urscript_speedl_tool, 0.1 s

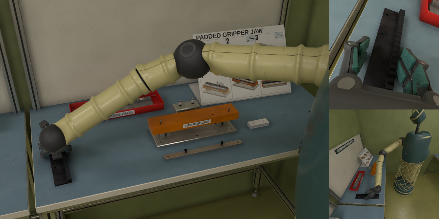R -398 908 1130, -24 71 67, 94 0 34, 67. Camera 936, 0 55 84, 100 1 0

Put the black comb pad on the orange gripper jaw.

speedl(in_tool([0.000, 0.000, 0.000, 0.00, 0.00, 0.00]), a=5)
rq_move(126)
